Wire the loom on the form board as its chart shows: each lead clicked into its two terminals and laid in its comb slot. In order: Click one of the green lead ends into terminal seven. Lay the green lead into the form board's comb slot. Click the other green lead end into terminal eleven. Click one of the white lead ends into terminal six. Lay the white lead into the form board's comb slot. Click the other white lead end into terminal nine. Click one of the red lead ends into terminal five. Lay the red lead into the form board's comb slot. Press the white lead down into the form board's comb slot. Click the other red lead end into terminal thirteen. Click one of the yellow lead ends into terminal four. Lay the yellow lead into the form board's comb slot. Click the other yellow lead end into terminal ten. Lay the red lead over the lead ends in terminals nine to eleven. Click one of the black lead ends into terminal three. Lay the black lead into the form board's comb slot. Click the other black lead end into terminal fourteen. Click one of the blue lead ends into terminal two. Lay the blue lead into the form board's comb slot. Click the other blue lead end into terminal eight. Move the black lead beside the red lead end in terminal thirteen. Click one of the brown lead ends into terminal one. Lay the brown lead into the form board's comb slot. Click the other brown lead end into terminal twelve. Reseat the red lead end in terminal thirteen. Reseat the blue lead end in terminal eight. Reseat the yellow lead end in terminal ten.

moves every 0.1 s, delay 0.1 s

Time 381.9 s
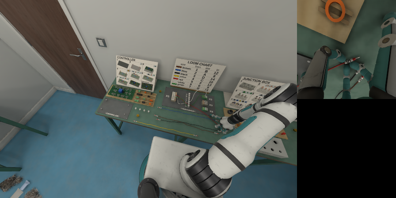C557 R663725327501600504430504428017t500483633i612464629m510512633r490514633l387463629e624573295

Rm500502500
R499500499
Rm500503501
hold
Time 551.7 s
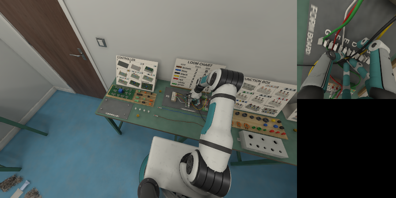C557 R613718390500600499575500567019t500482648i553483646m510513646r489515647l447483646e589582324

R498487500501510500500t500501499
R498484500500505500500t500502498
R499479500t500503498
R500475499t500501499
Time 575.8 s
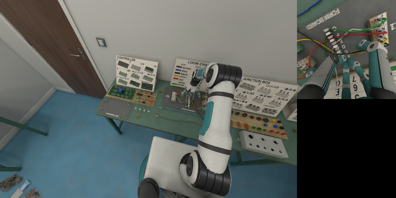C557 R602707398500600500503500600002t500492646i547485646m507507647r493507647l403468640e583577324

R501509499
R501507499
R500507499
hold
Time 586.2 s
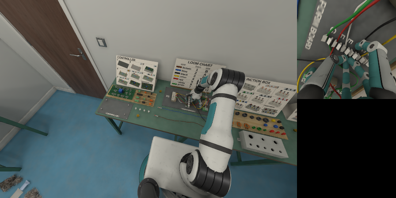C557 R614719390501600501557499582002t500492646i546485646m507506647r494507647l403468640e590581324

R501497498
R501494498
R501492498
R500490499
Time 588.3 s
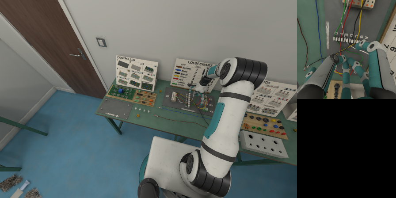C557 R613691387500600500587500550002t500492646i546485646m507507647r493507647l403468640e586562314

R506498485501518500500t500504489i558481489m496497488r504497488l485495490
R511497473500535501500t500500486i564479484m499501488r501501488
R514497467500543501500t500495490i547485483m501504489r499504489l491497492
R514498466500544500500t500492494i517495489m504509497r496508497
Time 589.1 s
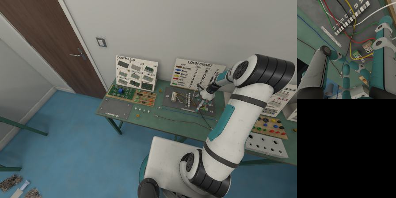C557 R622690366500600501588500453017t500483633i609465633m510514633r491513633l388463630e591552303

R514504465500544500500i504499496
R514507465500544500500i503499497
R515508465500544500500
R515509465500544500500
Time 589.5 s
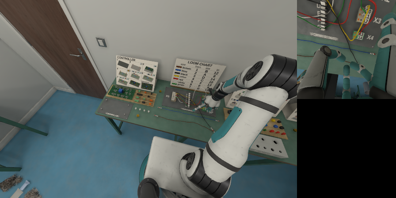C557 R628693351500600501541501409018t500483633i612464629m510514633r490514633l387463629e595549297

R514510464500544500500
R514510465499544500500
R513512468499542500500
R511516473500537500500
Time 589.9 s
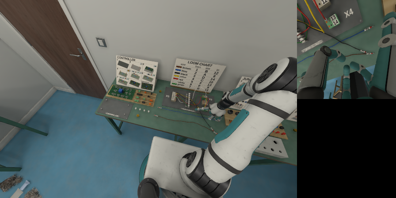C557 R634697337500600500476500403018t500483633i612464629m510514633r490514633l387463629e600549293

R506521482500523500500
R503524491
R501526497
R500525498
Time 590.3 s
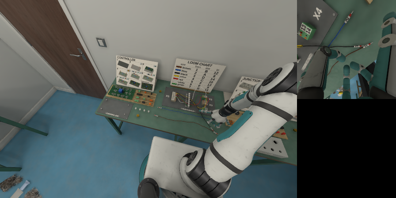C557 R637707331499600500450500413018t500483633i612464629m510514633r490514633l387463629e606555296

R500515499
hold
R499499499
hold
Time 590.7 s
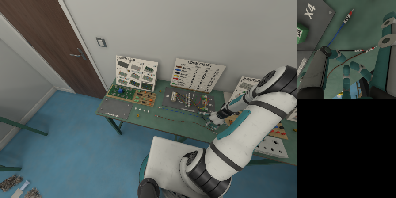C557 R637712330500600500451500413018t500483633i612464629m510514633r490514633l387463629e608558297

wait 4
R499499499
hold
hold
hold
R504507494501507500500
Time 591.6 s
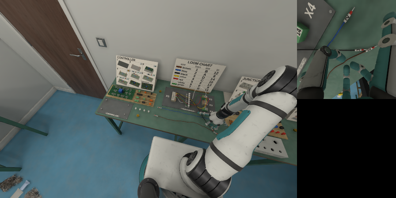C557 R637712330500600500451500413018t500483633i612464629m510514633r490514633l387463629e608558298

R507514488502514500500
R508517486503515500500
R508515488503513499500
R505513492502509499500
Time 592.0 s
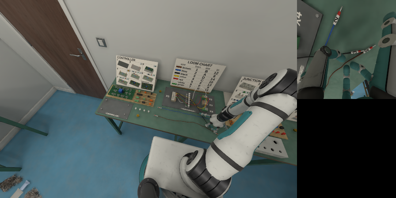C557 R640719326500600504434503425018t500483633i612464629m510514633r490514633l387463629e613562297

R502511495
R500510498500501500500
R500508499
R503505499
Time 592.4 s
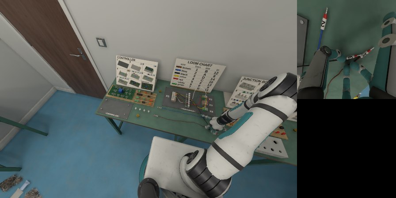C557 R641724325500600504431503427018t500483633i612464629m510514633r490514633l387463629e615565298

R506501498
R507499498
R507499498
R507500498
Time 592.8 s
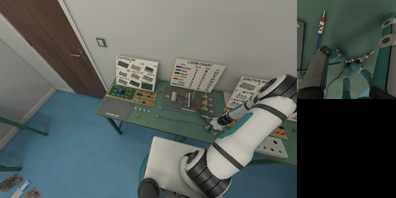C557 R644724324501600504432503427018t500483633i612464629m510514633r490514633l387463629e617566297

R507500498
R504499499
hold
hold
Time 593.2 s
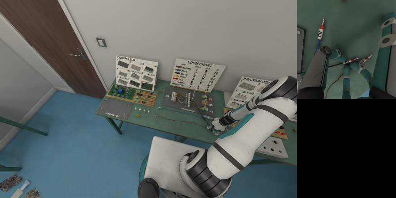C557 R646724324500600504431503427018t500483633i612464629m510514633r490514633l387463629e618567297

hold
R499500499
R499501498
R499501497
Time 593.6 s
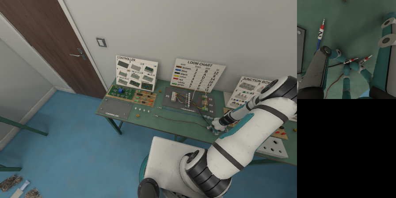C557 R646725324501600504432503427018t500483633i612464629m509514632r490514633l387463629e618567297

R499501498
hold
hold
R500500499m502501502
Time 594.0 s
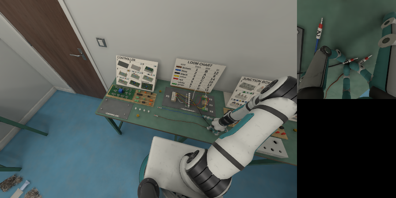C557 R645725324501600504431503427017t500483633i612464629m509513632r490514633l387463629e618567297

hold
Rt500502500m501499501r501498500
Rt500505500m498496501r503496500
Rt500505500r503496500
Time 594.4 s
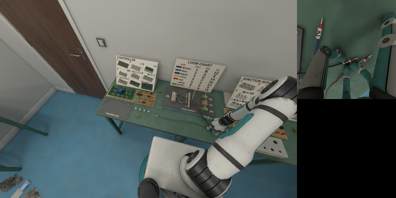C557 R646725324501600504431503427015t500484633i612464629m509513632r491513633l387463629e618567297

Rt500505500m498496501r503496500
Rt500505500m497496500r503496500
Rt500505500m497496500r503495500
Rt500500499m500499499r504495500
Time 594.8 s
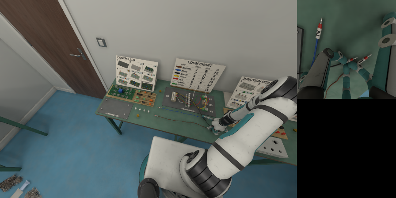C557 R645725324501600504431503427005t500490633i612464629m506509634r493508634l387463629e618567297

Rt500501499m499498498r503497499
Rt500504497i499500501m497496497r503497496l502501502
Rt500506497i495502505m496496497r503497496l506502505
Ri494502505l506502505
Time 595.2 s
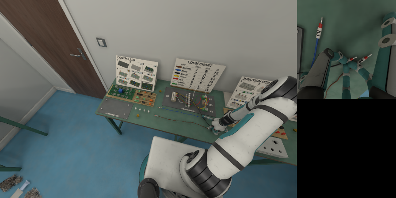C557 R645725324501600504431503427004t500491633i611464630m507509634r494507634l389464631e618567297

Ri494502505l506502505
Ri494502505l506502505
Ri494502505l506502505
Rl506502504
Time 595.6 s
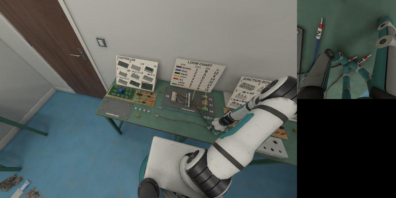C557 R646725324501600504431503427004t500491633i607465634m507509634r494508634l394466635e618567297

Ri494502505l506502504
Rl506502504
Ri496501503l506502504
R499498499i496501503
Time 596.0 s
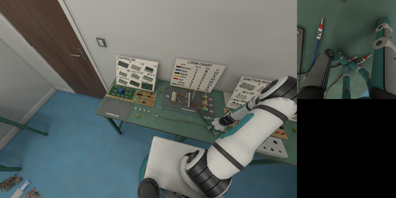C557 R646725324501600504431504427004t500491633i606466636m507509634r494508634l396466636e618567297

R499494499l506502504
R499491499l507502504
R499490500500499500500l507502504
R499486502500493500500
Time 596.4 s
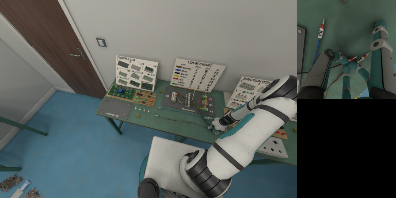C557 R645722324501600504432504427004t500491633i601468639m507509634r494508634l404469641e616565296

R498483504500486501500
R498481505501477501500
R498482505501470501500
R498482506500467501500
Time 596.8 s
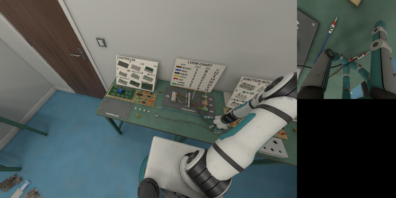C557 R645715326499600505453504412004t500491633i601468640m507509634r494508634l407470643e613560294

R498483507500466501500
R498484509500466501500
R498486509500466501500
R497487511500466501500
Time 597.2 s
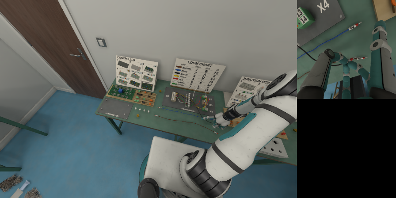C557 R644709329496600503502503400004t500491633i601468640m507509634r494508634l407470643e610557293

R497487512500466501500
R497487513500467501500
R497489514500467501500
R497489515500466501500
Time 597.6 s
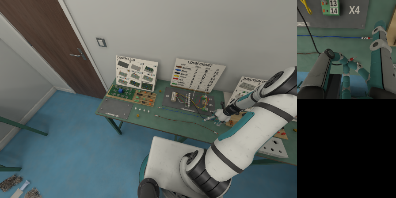C557 R643703336493600500555503417004t500491633i601468640m507509634r494508634l407470643e608555295

R497490514500466501500
R497490515500467500500
R497492515499467500500
R498495518499467501500
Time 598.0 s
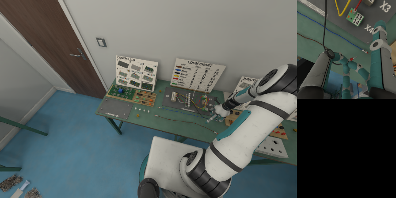C557 R641699342494600496589503454004t500491633i601468640m507509634r494508634l407470643e605556298

R499498520499468503500
R500501522499469503500
R500503521499471503500
R499502513499482501500
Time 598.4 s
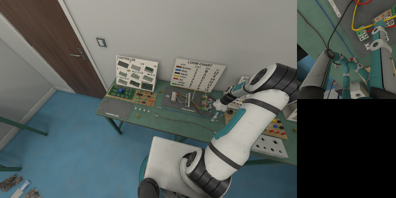C557 R641699350493599491600506494004t500491633i601468640m507509634r494508634l407470643e604561303

R499500504500494500500
hold
hold
hold
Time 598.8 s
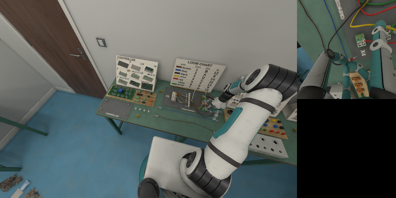C557 R641700353494599490600507504004t500491633i601468640m507509634r494508634l407470643e604561304

hold
hold
hold
hold
R500512499501500500500
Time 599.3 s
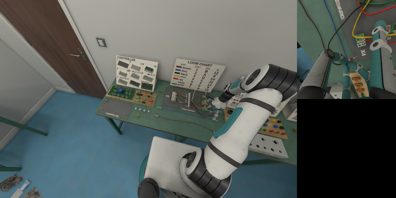C557 R641700353494599490600507504004t500491633i601468640m507509634r494508634l407470643e604561304

R499524499
R499529499502499500500
R499526500
R499521499
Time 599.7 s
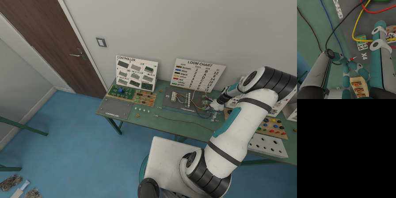C557 R641710353494599492600507505004t500491633i601468640m507509634r494508634l407470643e607568307

R499516499501500500500
R499514499
R500513499
R500508499
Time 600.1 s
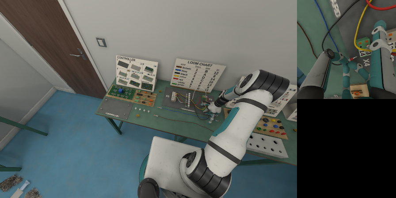C557 R641717353493600493600507505004t500491633i601468640m507509634r494508634l407470643e609573309

R500502499
hold
hold
R499500502t500506495m495494494r505494494l499500500
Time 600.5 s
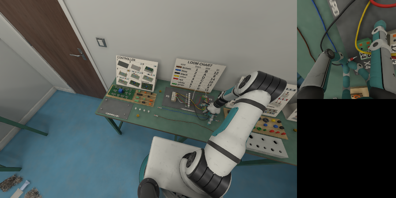C557 R641719353494600493600507505004t500491633i601468640m507509634r494508634l407470643e609573310

R498500505t500509493m494492493r506492493l501500500
R499500505i500500499l502501501
R500499504r506492492l503501501
R500498502l503501501
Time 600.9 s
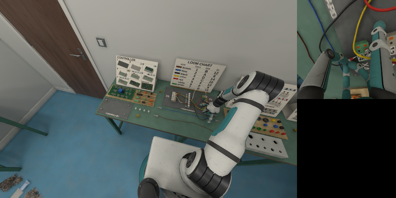C557 R640719355493599492600507505003t500492633i597469642m506509634r494508634l409470644e609574310

R500497502500500501500i502499499
R501495503500500503500
R501494503500501505500
R500493504500501506500
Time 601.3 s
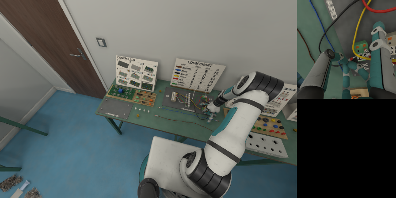C557 R640718355489599492599511504003t500492633i599468641m505509634r494507634l411471644e610575310

R500492505501500506500
R500492505502500507500
R500493506502501507500
R501494506502501505500
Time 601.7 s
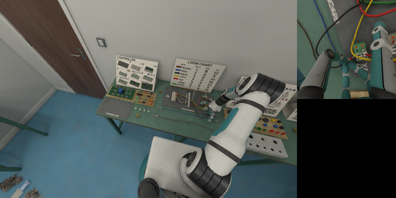C557 R640715357479598492598521504004t500491633i600468640m504510635r493507633l411471644e612576310

R501494506503500503500
R501495505503500502500
R502496505
R502496505502500500500
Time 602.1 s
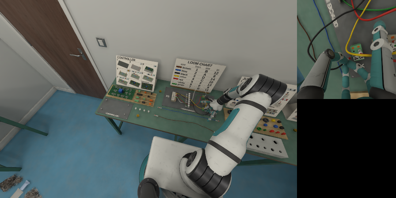C557 R640714359476597495597524505002t500491634i600468640m505506633r492506633l411471644e612577309

R501496505502500500500
R501496505502501500500
R501497505502501500500
R502498504
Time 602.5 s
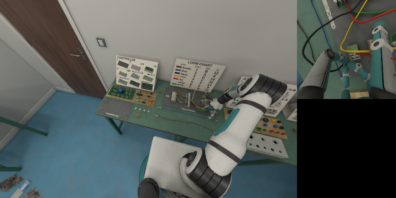C557 R641713361476597498597524504002t500491634i600468640m505506633r492507633l411471644e612576309

R501499503
R500499502
R500499501
hold
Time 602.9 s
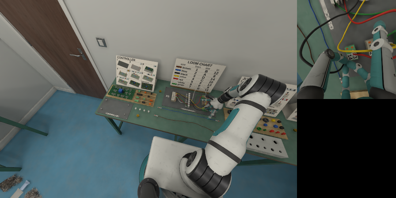C557 R641713362476597498597524504002t500491634i600468640m505506633r492507633l411471644e612577309

hold
R499497496t500511491m495494493r508492493l500500501
R498495493
R499489492501501498500
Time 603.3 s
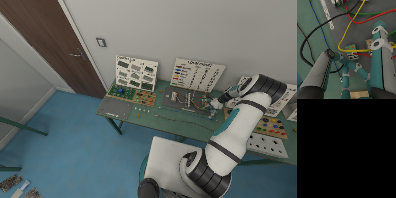C557 R641711361476597498597524504001t500491634i600468640m505505632r493507633l410471645e612576308

R500483492501502496500
R501476492500502495500
R501474492500504494500
R500478494499508495500
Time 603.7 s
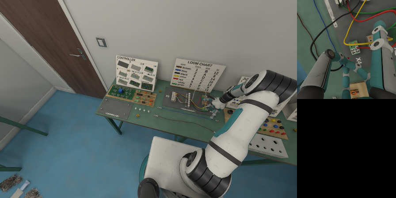C557 R641703358483599500599517501000t500492634i600468640m504504631r493508634l411471645e609566304

R500484496499514496500
R500490499498523498500
R500494499497531500500
R499496500496535500500
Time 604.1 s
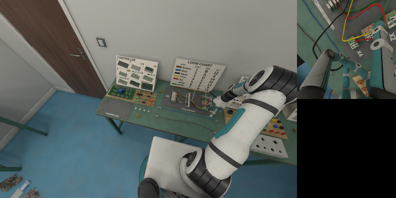C557 R642698357486599502594513469000t500492634i600468640m504504631r493508634l411471645e607561302

R499496500497536500500
R499496500497536501500
R499496499497535502500
R499496500498535502500
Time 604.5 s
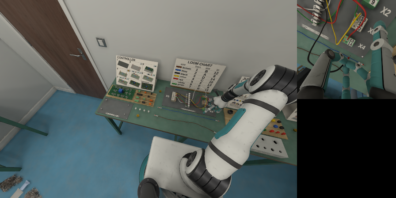C557 R641697358487599504560511420000t500492634i600468640m504504631r493508634l411471645e606560301

R499497501498536502500
R499498501498535503500
R499498502499535504500
R499499502500535505500
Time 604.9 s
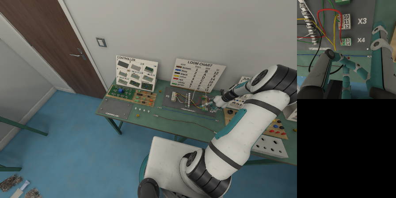C557 R641696359486599508517511402000t500492634i600468640m504504631r493508634l411471645e606559300

R499500503501535505500
R499500503502534505500
R499500503503534505500
R499501503504534505500
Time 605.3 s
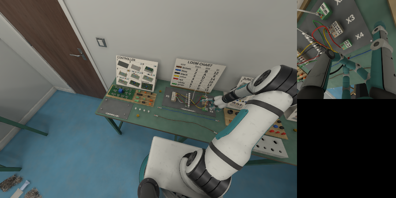C557 R641697361485597520459513410000t500492634i600468640m504504631r493508634l411471645e607558299

R498501503505534505500
R498501503505533504500
R498501503505531503500
R499501502503520502500
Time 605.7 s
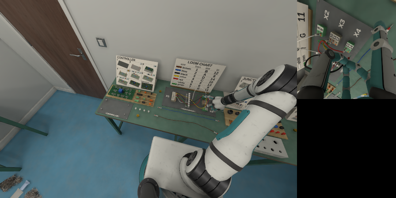C557 R640698363491595531424514436000t500492634i600468640m504504631r493508634l411471645e606556297

hold
hold
hold
R498506501
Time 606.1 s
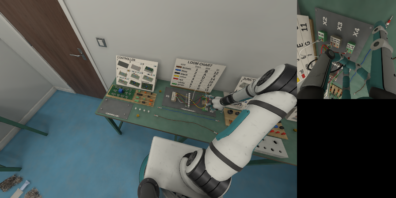C557 R640698364493594533420514441000t500492634i600468640m504504631r493508634l411471645e606556297

R496513503
R496516504
R497515504
R497514503
